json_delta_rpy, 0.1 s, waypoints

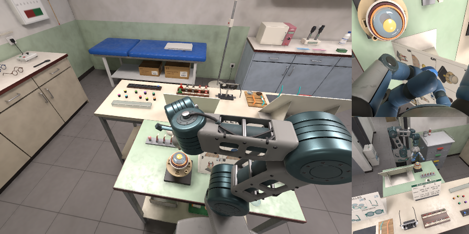R 386 184 231, 33 -10 -94, 57 -77 28, 33, tips 0 14 140, 126 0 136, 0 66 158, 24 0 99. Base. Camera 21 177 733, 71 12 -69, 17 -99 0

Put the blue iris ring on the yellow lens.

{"arm": {"position": {"x": -42.7, "y": 38.6, "z": -34.9}, "rotation": {"roll": -0.8, "pitch": 1.9, "yaw": 10.8}, "grip": 0.12, "thumb": {"thumb_x": 0.0, "thumb_y": 2.6, "thumb_z": -2.4}, "index": {"index_x": -1.4, "index_y": 0.0, "index_z": 1.2}, "middle": {"middle_x": 0.0, "middle_y": -10.0, "middle_z": -0.1}, "ring": {"ring_x": -0.1, "ring_y": 0.0, "ring_z": 0.0}}, "base": {"forward": -0.5, "left": 0.0, "turn_left": 0.0}}
